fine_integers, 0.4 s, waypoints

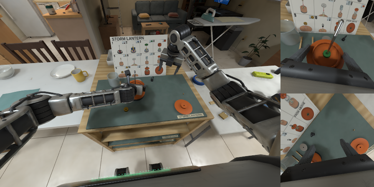R 557 -222 979, 21 -6 -98, -55 -84 -6, 82. L 528 -21 902, 80 -21 -57, -26 -97 -1, 108. Base. Head -6 51. Camera 116 -8 1327, 63 -7 -78, -11 -99 0
55739,-22189,97920,-29891,9016,-3413,8219,52784,-2059,90230,26599,-3543,13954,10831,0,0,0,-1067,8900

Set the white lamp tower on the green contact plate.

55755,-22148,97924,-29892,9017,-3413,8219,52387,-2016,90430,26613,-3373,13927,10832,45,-4,2,-947,8832
